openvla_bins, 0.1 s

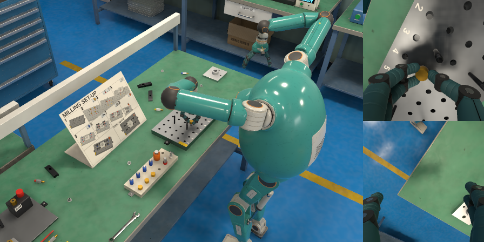R 430 -320 2066, -2 75 66, -100 2 -6, 126, tips 0 -75 146, 12 74 147, -12 74 147. L 50 -1 1897, 4 75 66, -100 -2 8, 11, tips 0 14 145, 12 -14 146, -12 -13 146. Base. Camera 1311, 1 -75 -66

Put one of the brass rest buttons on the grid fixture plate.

128 128 128 128 128 128 255 128 128 128 128 128 128 128 128 128 128 129 129 128 128 128 0 128 128 128 128 128 128 128 128 128 128 128 128
